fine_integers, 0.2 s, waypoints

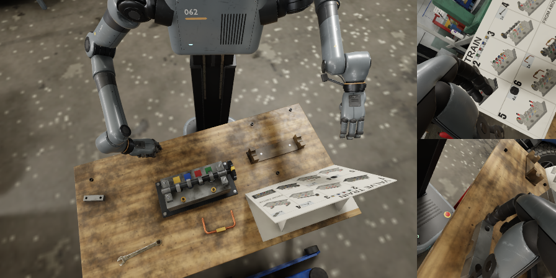R 315 -279 844, 1 1 -100, -23 97 0, 51, tips 16 0 124, 28 92 127, 6 44 68, -13 40 60. L 318 457 1054, 25 24 -94, -96 21 -20, 46, tips 17 -16 123, 26 -78 124, 6 -78 125, -15 -78 121. Base. Camera 720 -25 1819, -43 0 -90, 1 100 0
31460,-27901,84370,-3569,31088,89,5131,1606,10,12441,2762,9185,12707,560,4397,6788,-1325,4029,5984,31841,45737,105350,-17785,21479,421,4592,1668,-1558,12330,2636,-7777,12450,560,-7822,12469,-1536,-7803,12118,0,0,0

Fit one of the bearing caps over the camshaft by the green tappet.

31448,-27902,84963,-3578,31175,81,3634,1778,1211,12545,2662,8085,12807,560,4397,6488,-1325,4129,5784,31825,45730,105380,-17783,21480,419,4652,1674,-1550,12331,2634,-7734,12459,560,-7808,12465,-1529,-7817,12121,6,0,-1
